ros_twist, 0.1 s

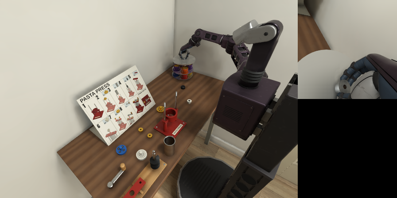R 599 -383 173, 0 1 -100, 85 53 0, 18, tips 12 24 104, 21 54 105, 5 54 105, -8 35 47, -19 35 43. Base. Camera -47 574 739, 58 -49 -65, -70 -71 -8

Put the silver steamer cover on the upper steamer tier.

twist: {linear: {x: 0.036, y: -0.026, z: -0.021}, angular: {x: 0.00, y: 0.03, z: -0.16}}
gripper: {position: 0.003}
thumb: {thumb_x: 0.000, thumb_y: 0.000, thumb_z: 0.000}
index: {index_x: 0.000, index_y: 0.000, index_z: 0.000}
middle: {middle_x: 0.000, middle_y: 0.000, middle_z: 0.000}
ring: {ring_x: 0.000, ring_y: 0.000, ring_z: 0.000}
little: {little_x: 0.000, little_y: 0.000, little_z: 0.000}
cmd_vel: {linear: {x: 0.000, y: 0.000}, angular: {z: 0.00}}
